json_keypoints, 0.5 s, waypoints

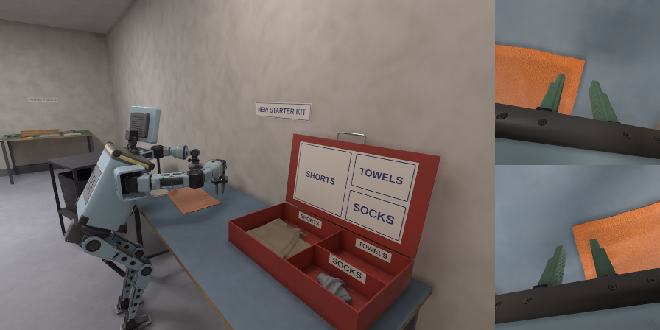R 631 -219 905, -4 -1 -100, -100 0 4, 38. L 640 214 905, -3 -1 -100, 100 -1 -3, 38. Base. Camera -195 -1688 1561, 57 78 -26, 81 -59 1
{"right": {"points": [635.6, -218.0, 1025.1, 659.9, -218.8, 904.1, 602.0, -218.7, 906.4]}, "left": {"points": [643.8, 214.7, 1024.8, 668.9, 213.7, 903.8, 610.6, 214.3, 905.8]}, "base": [0.0, 0.0, 0.000]}

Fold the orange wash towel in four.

{"right": {"points": [643.6, -219.9, 953.6, 660.8, -219.7, 831.7, 606.1, -219.7, 836.3]}, "left": {"points": [652.2, 215.1, 953.1, 670.5, 214.4, 831.4, 615.4, 214.8, 835.6]}}
